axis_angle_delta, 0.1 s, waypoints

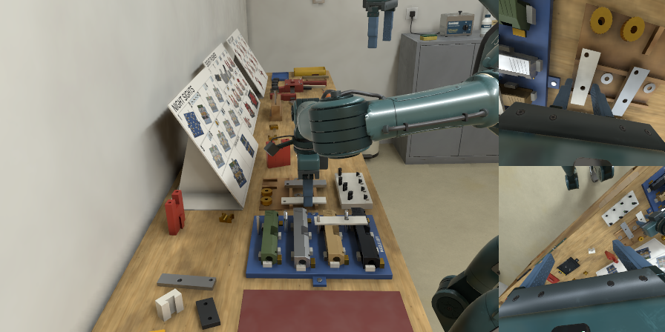R 399 -119 342, 0 0 -100, 0 100 0, 110. L 457 185 21, 1 0 -100, 46 -89 0, 36. Base. Camera 66 1006 510, 51 -76 -41, -84 -54 -6

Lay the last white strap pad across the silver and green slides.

right position: 0.0 0.0 0.0
left position: 0.0 0.0 0.0; rotation: -0.49 0.87 0.01 0.4; gripper: 0.0
base: 0.0 0.0 0.0
